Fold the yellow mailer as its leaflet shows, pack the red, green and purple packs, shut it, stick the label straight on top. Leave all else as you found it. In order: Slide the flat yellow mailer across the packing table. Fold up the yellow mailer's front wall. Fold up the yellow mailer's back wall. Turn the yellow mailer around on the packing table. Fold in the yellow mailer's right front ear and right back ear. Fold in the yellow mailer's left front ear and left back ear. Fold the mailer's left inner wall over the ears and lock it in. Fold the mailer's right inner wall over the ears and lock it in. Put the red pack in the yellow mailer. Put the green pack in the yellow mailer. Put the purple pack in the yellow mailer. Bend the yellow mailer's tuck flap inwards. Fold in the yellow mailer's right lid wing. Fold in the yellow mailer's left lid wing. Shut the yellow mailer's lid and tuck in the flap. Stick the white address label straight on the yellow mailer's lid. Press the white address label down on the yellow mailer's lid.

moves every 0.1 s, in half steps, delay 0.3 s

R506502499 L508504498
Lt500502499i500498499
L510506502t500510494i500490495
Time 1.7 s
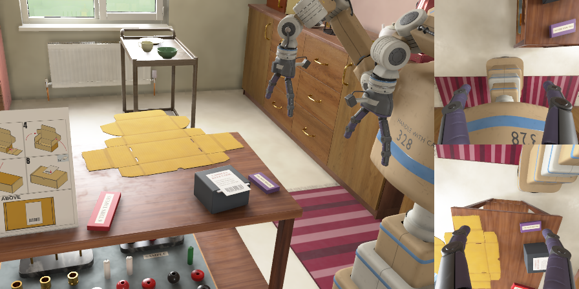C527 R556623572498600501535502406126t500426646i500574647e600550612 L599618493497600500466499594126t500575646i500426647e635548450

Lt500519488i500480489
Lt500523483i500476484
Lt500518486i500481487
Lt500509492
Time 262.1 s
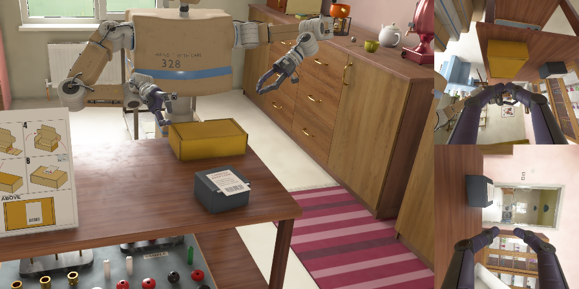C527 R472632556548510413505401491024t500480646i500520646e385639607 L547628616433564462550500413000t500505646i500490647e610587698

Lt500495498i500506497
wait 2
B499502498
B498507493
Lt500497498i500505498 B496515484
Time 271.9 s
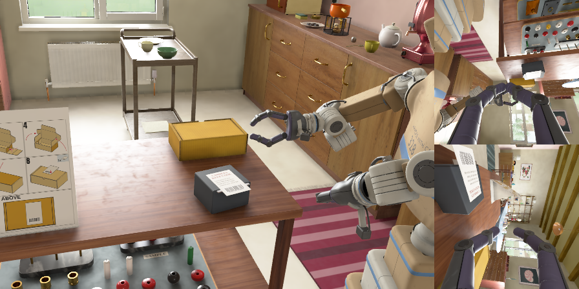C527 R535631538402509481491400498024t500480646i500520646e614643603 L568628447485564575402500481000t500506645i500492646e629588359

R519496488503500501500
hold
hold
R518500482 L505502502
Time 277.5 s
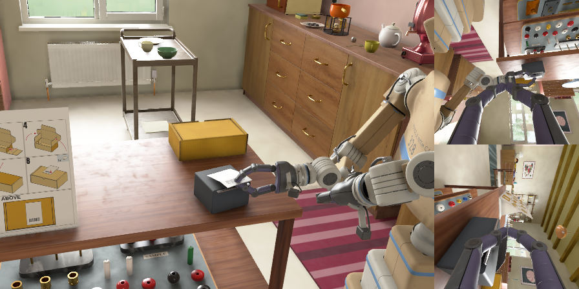C527 R524651498402510485490401499000t500496645i500506645e618660556 L568629447485564575402500481000t500506645i500492646e629588359

R510460502
hold
R507490501
hold
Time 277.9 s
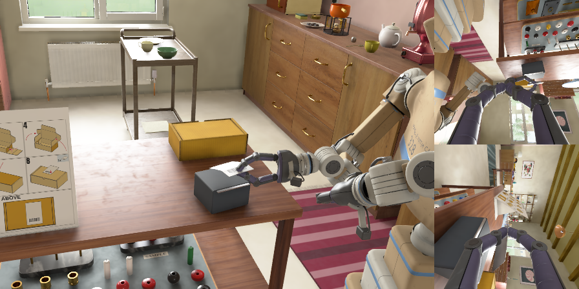C527 R525642498402510485490401499000t500496645i500506645e615657555 L568629447485564575402500481000t500506645i500492646e629588359

hold
hold
R507498501
R507500501
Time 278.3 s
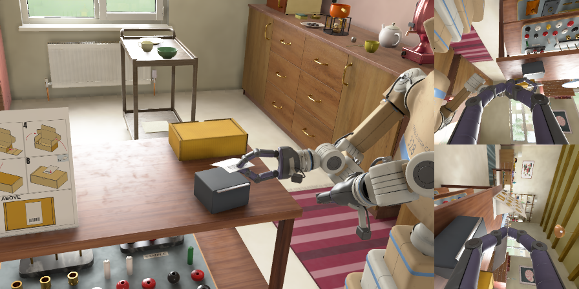C527 R525640497402510485490400498000t500496645i500506645e614657554 L568629447485564575402500481000t500506645i500492646e629588359

hold
hold
hold
R528466506500498504500
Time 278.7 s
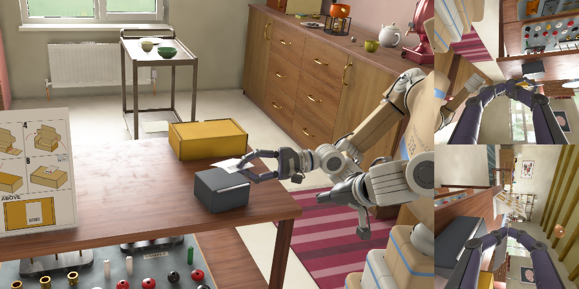C527 R525641497402510485490400499000t500496645i500506645e614657554 L568629447485564575402500481000t500506645i500492646e629588359

R548442511498498510500
R559448515498494510500
R556470516497492508500
R551484521497488508500
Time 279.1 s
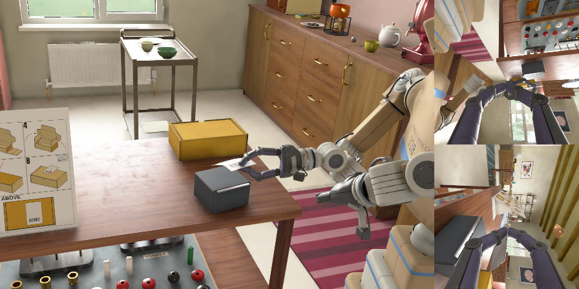C527 R527637498402509484492400499000t500496645i500506645e614657554 L568629447485564575402500481000t500506645i500492646e629588359

R550488524496484506500e499504577
R550490526496478505500
R548490527497474504500
R546492528497470504500
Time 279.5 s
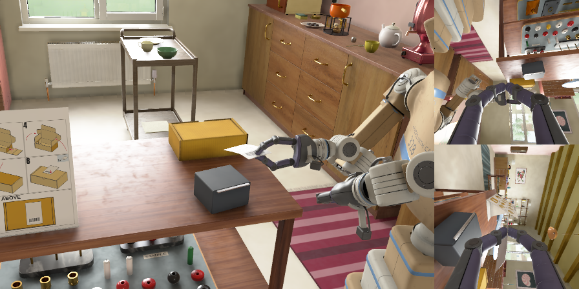C527 R537632502403503477497400500000t500496645i500506645e617659559 L568629447485564575402500481000t500506645i500492646e629588359

R545492531496466502500
R542498534497462499500
R535500538499462498500
R530502541498460496500
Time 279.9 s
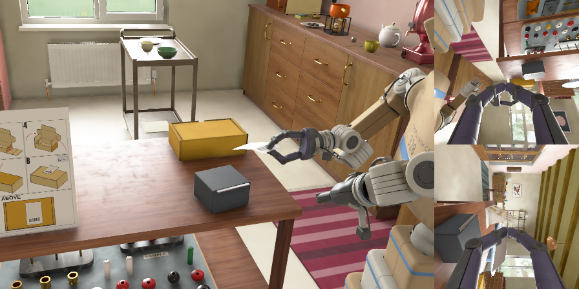C527 R544630507408501460498400502000t500496645i500506645e618659579 L568629447485564575402500481000t500506645i500492646e629588359

R525504539497458495500
R521504541499456494500
R517504538499456494500
R514502540499456494500
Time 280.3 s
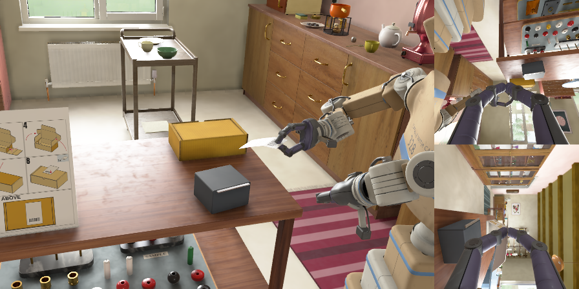C527 R550629513419501441497400503000t500496645i500506645e621642611 L568629447485564575402500481000t500506645i500492646e629588359

R513502538499458494500
R509500540498458492500
R509500536499460494500
R506500524500474496500
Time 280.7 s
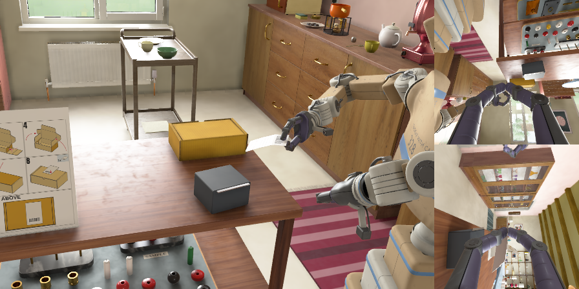C527 R554630521444503418491400502000t500496645i500506645e628624626 L568629447485564575402500481000t500506645i500492646e629588359

hold
hold
R504500500
hold
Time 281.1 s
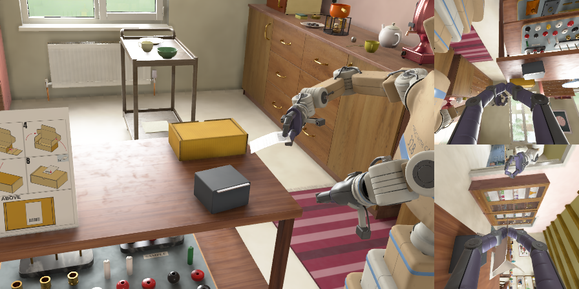C527 R556630527463505407486401501000t500496645i500506645e630618629 L568629447485564575402500481000t500506645i500492646e629588359

B500497501
B501491502
B502484504
B503477506
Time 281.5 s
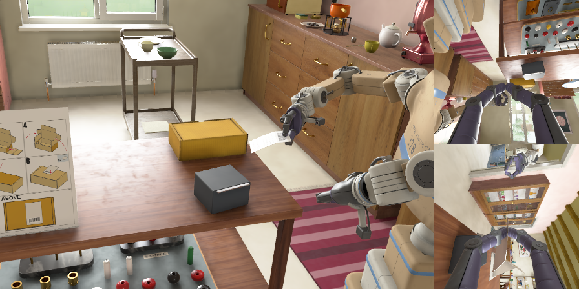C527 R556630527463505407486401500000t500496645i500506645e630618629 L568629447485564575402500481000t500506645i500492646e629588359

B503470508
B504464509
B505457511
B505453512
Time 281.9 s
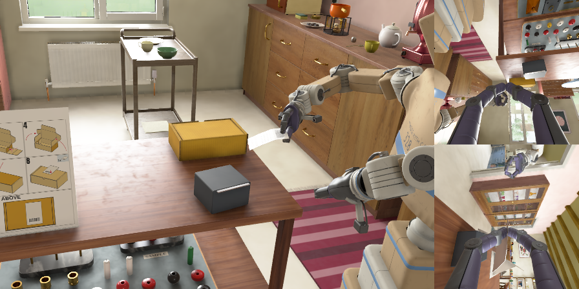C527 R555630533465505407486401500000t500496645i500506645e628618635 L568629453484564575402500479000t500506645i500492646e630588365

B506447514
B507442515
B508437516
B508434517
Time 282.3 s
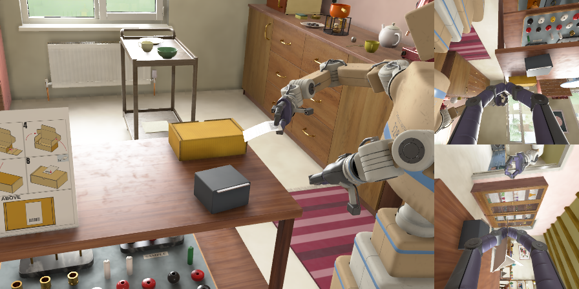C527 R552630547468505406486401500000t500496645i500506645e622618650 L568629468482564575403500476000t500506645i500492646e632588381

B508431518
B508428519
B509425519
B509423520
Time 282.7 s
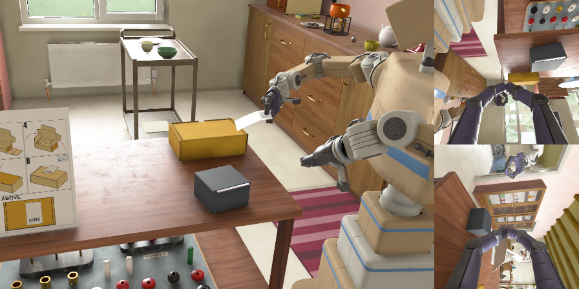C527 R546630567472505404486401499000t500496645i500506645e612618673 L566629489478564574404500472000t500506645i500492646e635588404

B509424520
B509423520
B509424519
B509425519
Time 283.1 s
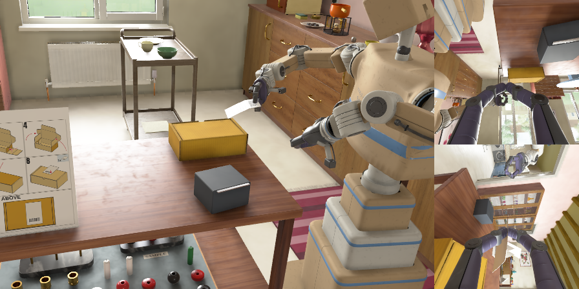C527 R539630591478505403486401498000t500496645i500506645e599618700 L563629515474564572406500466000t500506645i500492646e636588433

B509427519
B509428519
B508432518
B508434517
